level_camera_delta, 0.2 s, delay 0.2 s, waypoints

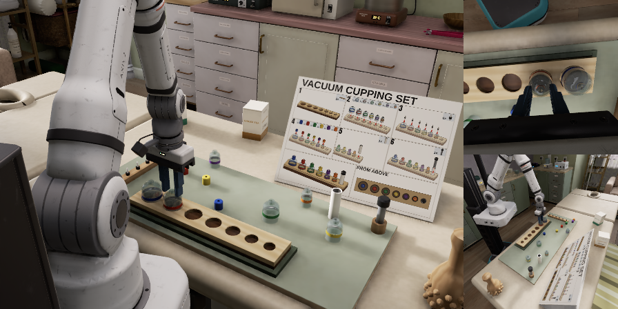R -140 602 917, 0 100 0, -83 0 55, 30. Base. Camera 698, 0 48 88, 100 -1 0

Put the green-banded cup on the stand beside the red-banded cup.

R510480500500500499500 B499500500
